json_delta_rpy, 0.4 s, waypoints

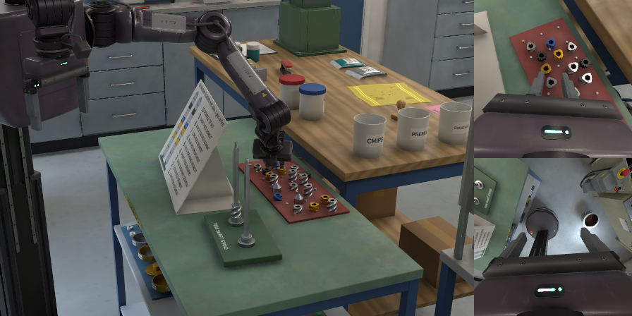R 396 -199 468, 0 0 -100, 0 -100 0, 110. L 400 586 79, -29 60 -74, 91 42 -1, 34. Base. Camera 1398 -1026 924, -53 75 -40, 82 58 0

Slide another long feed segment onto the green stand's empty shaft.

{"right": {"position": {"x": 0.3, "y": 0.2, "z": -0.1}, "rotation": {"roll": 0.1, "pitch": 0.0, "yaw": 0.0}}, "left": {"position": {"x": -2.3, "y": -0.8, "z": -45.9}, "rotation": {"roll": 0.0, "pitch": 0.0, "yaw": -0.1}}, "base": {"forward": 0.1, "left": 0.0, "turn_left": 0.0}}
